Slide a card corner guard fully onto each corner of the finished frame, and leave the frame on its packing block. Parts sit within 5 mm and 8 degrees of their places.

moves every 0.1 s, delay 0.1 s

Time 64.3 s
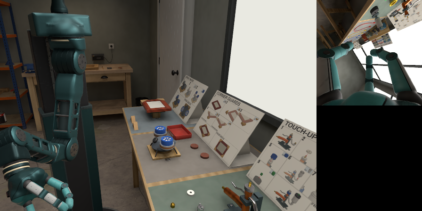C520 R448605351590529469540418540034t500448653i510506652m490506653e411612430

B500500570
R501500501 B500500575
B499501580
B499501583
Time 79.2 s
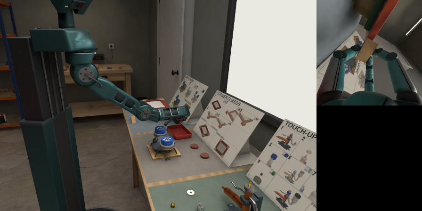C520 R526631590480501598500400501023t500467658i511506653m489506652e481598504

R499499505498496500500
R497499507
R495500509
R493500512
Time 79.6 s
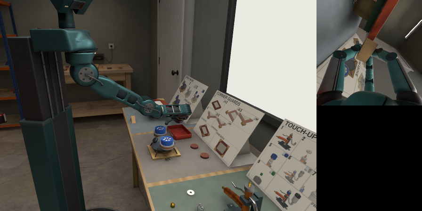C520 R525631592476503597500400503023t500467658i511506653m489506652e483593506

R492500515
R491499516
R491500516
R491500512
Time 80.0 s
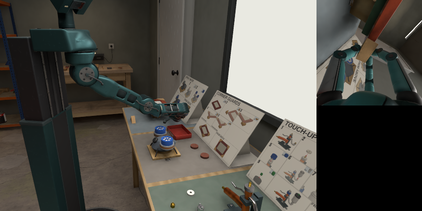C520 R521630598476503597500400503023t500467658i511506653m489506652e481593510

R492500508
R494500504
R496499503
hold
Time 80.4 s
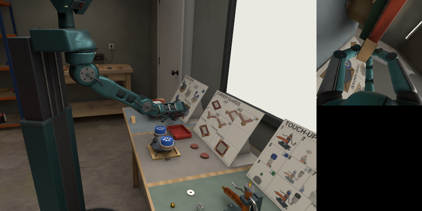C520 R519631601476503597500400503023t500467658i511506653m489506652e479595511

hold
hold
Rt500495499i500500499m502499501
Ri501500499m503498500
hold
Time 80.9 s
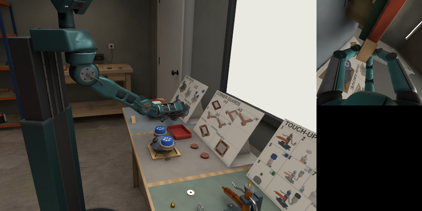C520 R518630602476503597500400503024t500463657i511506653m489506653e479595511

Rt500494499
Rt500492500
Rt500491500i499500500m501499499
Rt500490500m500500499
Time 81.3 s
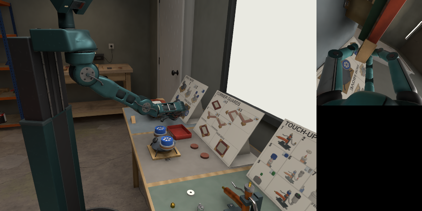C520 R518630602476503597500400503029t500457657i511507652m490506653e479595511

Rt500491499m499500499
Rt500491499m499501499
Rt500491499m499501500
Rt500491498
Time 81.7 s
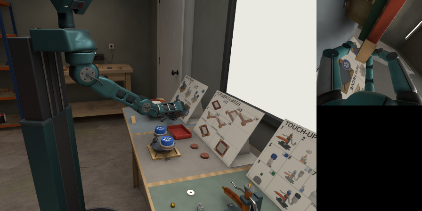C520 R518630602476503597500400503037t500445656i511506652m489506652e479595511

Rt500492498m500500501
Rt500495499i499499500m501499501
R500497500i498499500m503498500
R500494500
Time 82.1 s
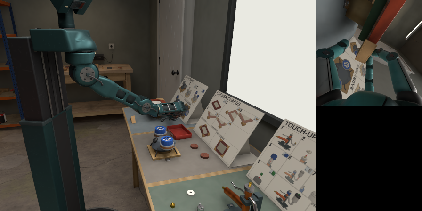C520 R518630602476503597500400503042t500436654i510506653m490506653e479595511

R500495498t500502500
R501497496t500506500i501500500m499500500
R503498488
R504498480t500505499m498501500
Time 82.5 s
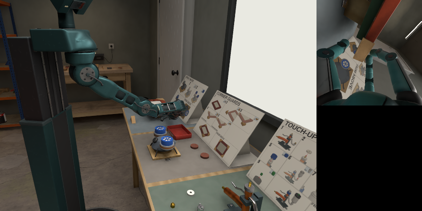C520 R518629601476503597500400503038t500439654i510506652m491505652e478597509

R501500472499498498500t500504499
R495500470499497495500t500504499
R484500474499495491500t500505499
R473501479498493487500
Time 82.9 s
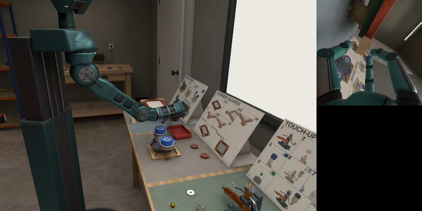C520 R518629589473506596495400505036t500445653i510506653m490506652e473606502

R467502484497492484500
R464502488497492484500
R464502490497491483500
R465502492497491483500
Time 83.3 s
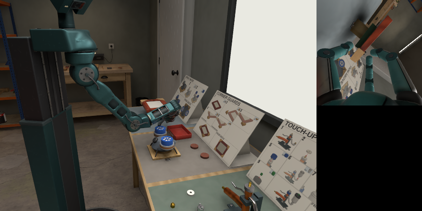C520 R504630583466517592473404508034t500448653i510506653m489506652e462616497

R467502493497491483500
R467502495497491484500
R468502496497491484500
R469501497497491484500
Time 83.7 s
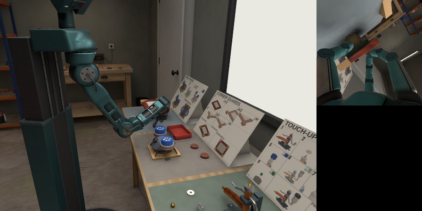C520 R489631580460531586450414507034t500448653i510506653m489506652e452621495

R471501499497491483500
R472502500496491483500
R472502502496491483500
R473502503497492484500
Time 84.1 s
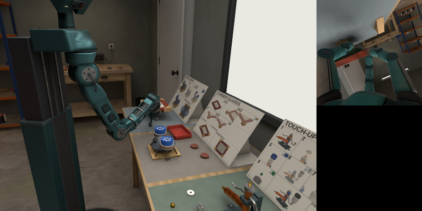C520 R478632579459545579430429504034t500448653i510506653m489506652e445624495

R474502505497492484500
R475502506497491483500
R477502508497491483500
R478502509497492483500
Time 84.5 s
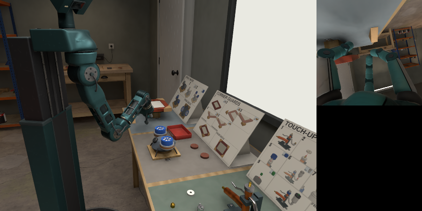C520 R466634582463560571413451497034t500448653i510506653m489506652e439626496

R478502511496492483500
R478502512496491483500
R480502514497491484500
R482502515497492484500
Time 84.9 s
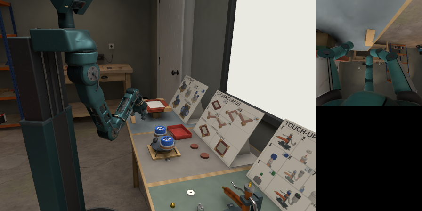C520 R458635586470571564405470489034t500448653i510506653m489506652e434626499

R483502517497492483500
R484503517497492484500
R486506516497493486500
R489507513498495489500
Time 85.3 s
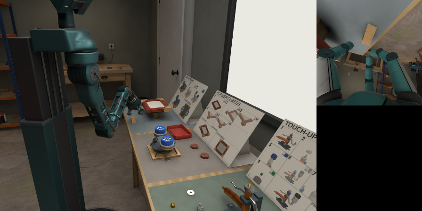C520 R452636593480579558403491478034t500448653i510506653m489506652e430625503

R493508508499496493500
R497507503499498497500
hold
R500501500
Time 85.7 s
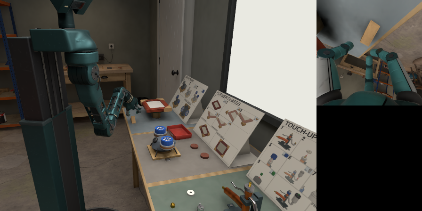C520 R450639595485582555403500474034t500448653i510506653m489506652e428624503

hold
hold
R500505500501500500500
R500511500
R501519499
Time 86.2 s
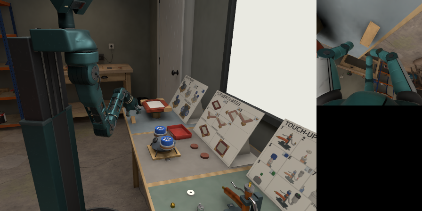C520 R450642595485582555403500474034t500448653i510506653m489506652e428625502

R501522500
R502521500
R503516500
R503509500
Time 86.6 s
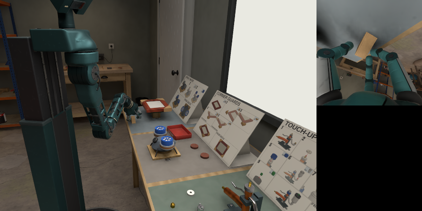C520 R450650596485582555403500474034t500448653i510506653m489506652e428626499

R502505501
hold
R501500500
hold
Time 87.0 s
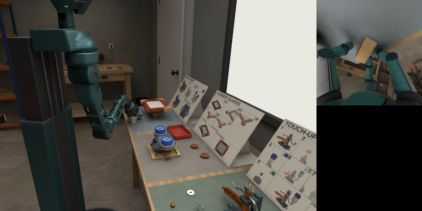C520 R451651596485582556403500474034t500448653i510506653m489506652e428626499

hold
Rt500510500
Rt500504502
Rt500503502
Rt500503502
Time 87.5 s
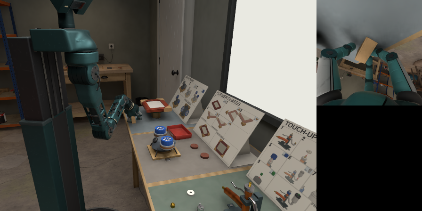C520 R451651596485582556403500474031t500453654i510506653m489506652e428626499

Rt500504502
hold
Rt500504502
Rt500504501
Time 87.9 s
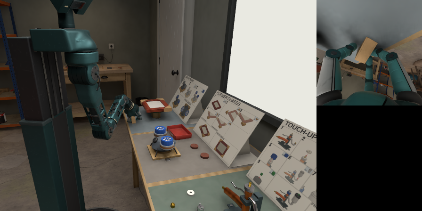C520 R451651596485582556403500474028t500458657i510506653m489506652e428626499

Rt500505501
Rt500507500
Rt500507500
Rt500508500
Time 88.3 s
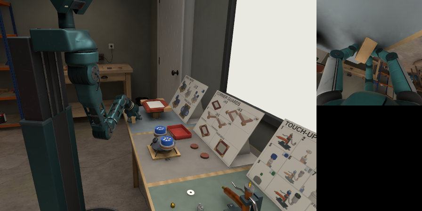C520 R451651596485582556403500474024t500464657i510506653m489506652e428626499

Rt500507500
R500496500t500508499
R500492500t500509498m501499500
R499486499502502501500
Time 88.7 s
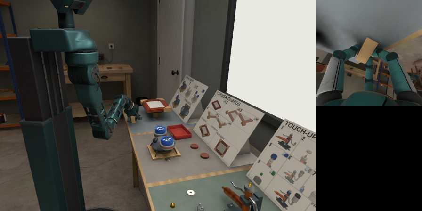C520 R451649596485582556403500474023t500467658i511506653m489506653e428626499

R499483498504504502500i499500499m502499500
R499485496506507504500
R500488495508509506500
R500492494509511508500
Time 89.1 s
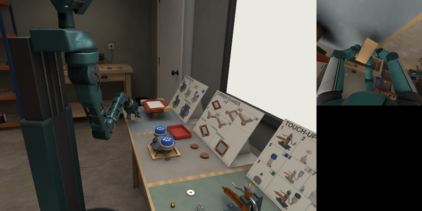C520 R451643594486575565401495484022t500467658i511506652m489506653e427627497

R500494493510513509500
R499496493511513509500
R499496494512513509500
R500496494512513509500
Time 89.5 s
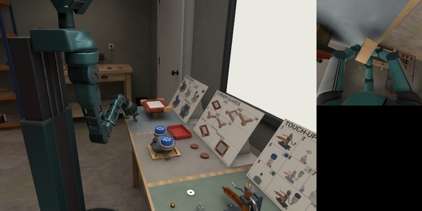C520 R451641592490564577401485500022t500467658i511506652m489506653e425629490

R500496494511513509500
R501496494511513509500
R501496495511513509500
R501496495511513509500
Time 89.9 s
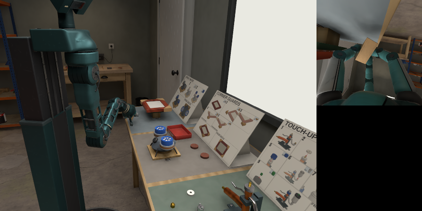C520 R451638590500548588406470516022t500467658i511506652m489506653e423630483

R501496494511513508500
R502496495511513509500
R503497495511513509500
R503497496511513509500
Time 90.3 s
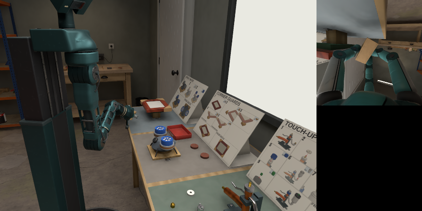C520 R452636588510536593414457526022t500467658i511506652m489506653e422631478

R503498495511513509500
R503497496511513509500
R504497496511513509500
R505498496511514509500
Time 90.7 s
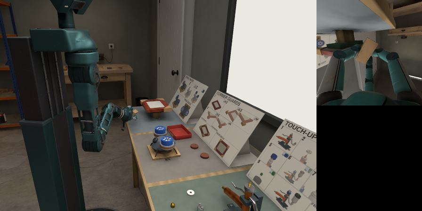C520 R455635586526521594428440534022t500467658i511506652m489506653e421631475

R505498496511514509500
R505498497511513508500
R505497497511513508500
R506498497512513509500
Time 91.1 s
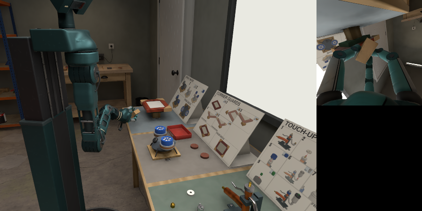C520 R457634585540512591440428536022t500467658i511506652m489506653e421631475

R506497497512513509500
R507498497511513509500
R507498497511513509500
R507498498511513509500
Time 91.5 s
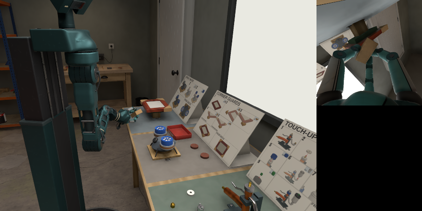C520 R460633583556503583457416532022t500467658i511506652m489506653e421631477

R508498498511513509500
R508498498511513509500
R509498498511513509500
R509498499511513509500
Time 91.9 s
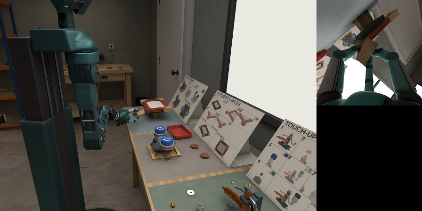C520 R464632582570499571474407524022t500467658i511506652m489506653e421630481

R510499499511513509500
R510498499511513509500
R511498499511513509500
R511498500511513509500
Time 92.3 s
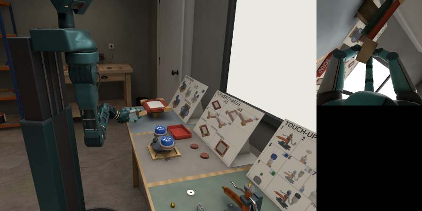C520 R468631581583498556490401512022t500467658i511506652m489506653e421629487

R511499501510512508500
R511499504508509506500
R511499507505507505500
R508500508503504503500
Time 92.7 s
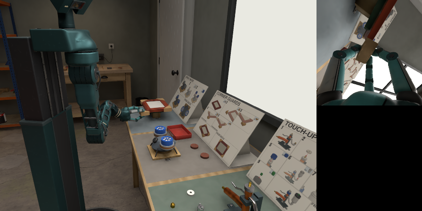C520 R473631582590500544500400501022t500467658i511506652m489506653e421628493

R505500507
hold
hold
R500499500
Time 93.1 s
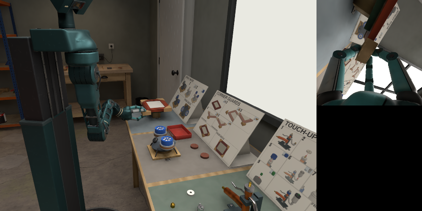C520 R475631584590501543501400500022t500467658i511506652m489506653e421628495

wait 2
R500500501
R500500501500501500500
R500500503501502500500
R501500505501502501500
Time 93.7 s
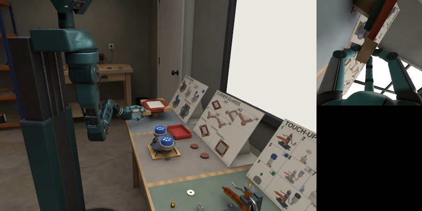C520 R475631584591501542501400500022t500467658i511506652m489506653e421627497

R503500507
R505500508
R506500510
R507500512
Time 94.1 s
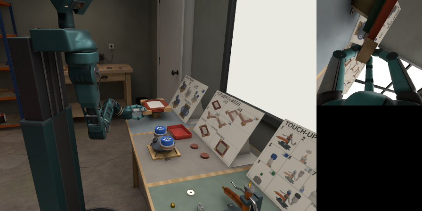C520 R476631587591501541502400499022t500467658i511506652m489506653e422626500

R508500514
R508500514
R506500511
R504500508
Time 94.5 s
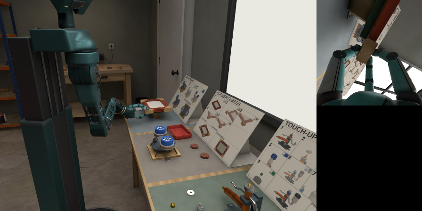C520 R479631593591501541501400499022t500467658i511506652m489506653e423624505

R502500505
R502500504
hold
hold
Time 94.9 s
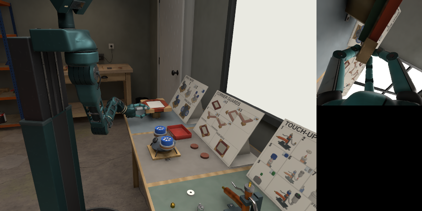C520 R480631595592501540502400499022t500467658i511506652m489506653e423623507

hold
Rt500494500i499500501m501500499
Ri499499501
Rt500495499i498499500m500500499
Rt500494499m501500499
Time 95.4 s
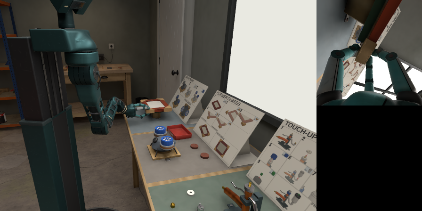C520 R480631595591501541502400499026t500462657i510506653m489507653e423623507

Rt500493500
Rt500491500i500500499m502499499
Rt500491500m503498499
hold
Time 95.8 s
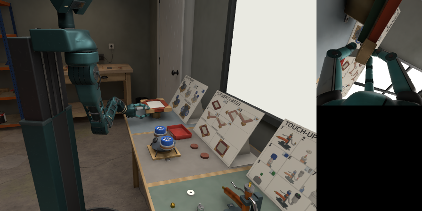C520 R480631595591501541502400499032t500452657i510506652m489506652e423623507

hold
hold
R499497500t500511496i516510501m484509501
R499494500t500506496i535520498m465520498
R499494500t500498496i537521498m461522497
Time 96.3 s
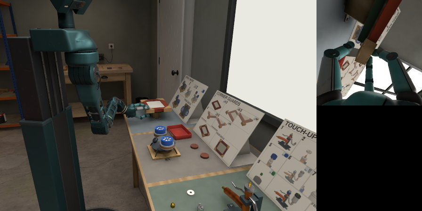C520 R480630595591501541502400499040t500455655i517510653m483510653e423623507

R496496498t500489499i525514499m474515499
R488498494i510506500m490506500
R479498490i502501501m499501501
R471493487
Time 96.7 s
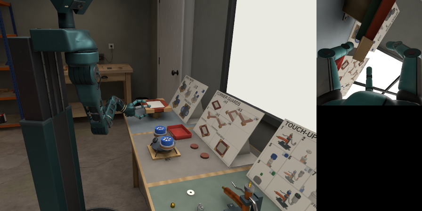C520 R477629594591501541502400499092t500447653i547527652m452528652e422624505

R467486486
R469476486
R474469488
R481472491
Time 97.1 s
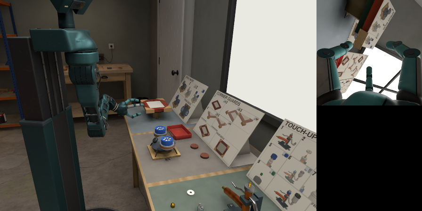C520 R464622588591502541502400499092t500446653i547527652m453527652e418625503

R488480495
R494490498
hold
hold
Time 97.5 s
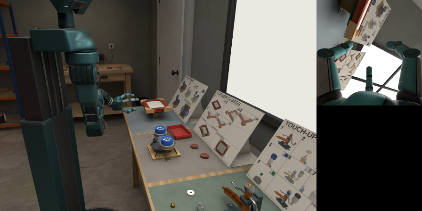C520 R460615586591502541502400499092t500446653i547527652m453527652e416625504

hold
hold
hold
hold
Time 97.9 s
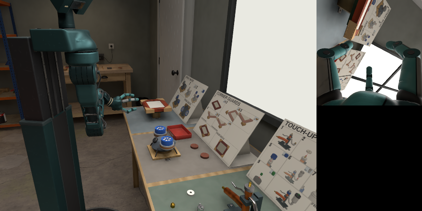C520 R460615586591501541502400499092t500446653i547527652m453527652e416625504

hold
hold
hold
